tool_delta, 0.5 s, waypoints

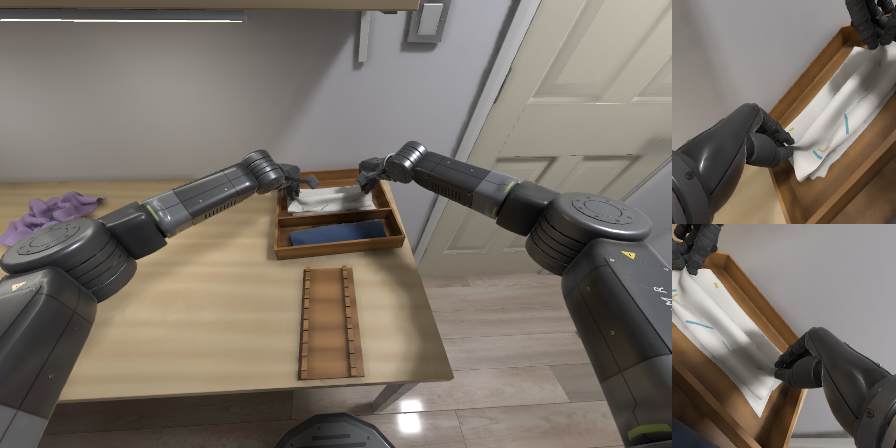R 97 448 583, -3 98 21, -43 -21 88, 0, tips 15 40 125, 21 53 126, 4 49 127, -12 47 122, -28 49 110. L -122 449 552, -3 98 21, -18 20 -96, 0, tips 14 -38 125, 23 -50 126, 3 -50 126, -12 -47 122, -28 -49 109. Base. Head -3 36. Camera 497, 1 72 69, 100 -1 0

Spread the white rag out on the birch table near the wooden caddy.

R497507491492497500500t501514496i499492497m500495497r500501499l500500500 L497493489508497501500t502486495i498509497m500502499r500500500l500500500 B500500500 E500500
